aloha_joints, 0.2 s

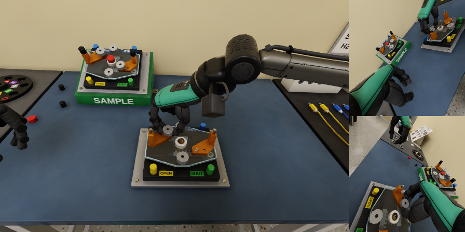R joints 110 66 -93 129 88 -53 11, 442 -100 76, 1 2 -100, 59 81 2, 21, tips 14 29 124, 24 65 125, 6 64 125, -10 40 66, -21 39 59. L joints 40 67 -11 133 82 -81 10, 428 205 109, 0 0 -100, -77 64 0, 21, tips 15 -28 125, 24 -65 126, 6 -64 126, -10 -40 66, -22 -39 60. Torso joints 181. Base. Head -16 32. Camera 176 -24 380, 69 -23 -69, -26 -96 6
[0.705, 1.176, -0.187, 2.325, 1.426, -1.421, 0.170, 0.22, 0.015, -0.028, 0.125, 0.024, -0.065, 0.126, 0.006, -0.064, 0.126, -0.010, -0.040, 0.066, -0.022, -0.039, 0.060, 1.914, 1.149, -1.630, 2.245, 1.539, -0.927, 0.191, 0.22, 0.014, 0.029, 0.124, 0.024, 0.065, 0.125, 0.006, 0.064, 0.125, -0.010, 0.040, 0.066, -0.021, 0.039, 0.059, 0.181, 0.000, 0.000, 0.000, -0.273, 0.558]

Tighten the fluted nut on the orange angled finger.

[0.704, 1.177, -0.186, 2.325, 1.426, -1.420, 0.169, 0.22, 0.015, -0.028, 0.125, 0.024, -0.065, 0.126, 0.006, -0.065, 0.126, -0.010, -0.040, 0.066, -0.021, -0.039, 0.060, 1.939, 1.110, -1.643, 2.369, 1.181, -1.092, 0.853, 0.05, 0.017, 0.045, 0.120, 0.023, 0.057, 0.123, 0.006, 0.060, 0.123, -0.010, 0.040, 0.063, -0.020, 0.039, 0.056, 0.181, 0.000, 0.000, 0.000, -0.275, 0.556]
